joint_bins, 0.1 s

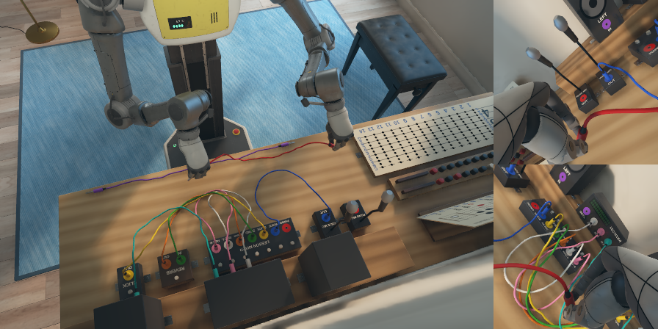R joints 16 12 -43 124 -9 -105 30, 496 -101 190, -2 -23 -97, 98 20 -7, 2, tips 16 37 135, 18 62 136, 7 48 68, -11 47 60. L joints -1 40 -16 127 9 -82 36, 509 385 179, 2 15 -99, -99 -11 -4, 1, tips 17 -39 135, 20 -63 136, 7 -49 67, -11 -46 60. Torso joints 854. Base. Camera 947 -97 1074, -44 16 -88, 28 96 4

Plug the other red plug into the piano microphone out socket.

135 127 124 129 137 128 141 0 129 130 127 128 127 127 128 128 128 128 128 128 125 130 140 132 144 131 129 0 128 128 128 128 128 128 128 128 128 128 128 128 128 128 128 128
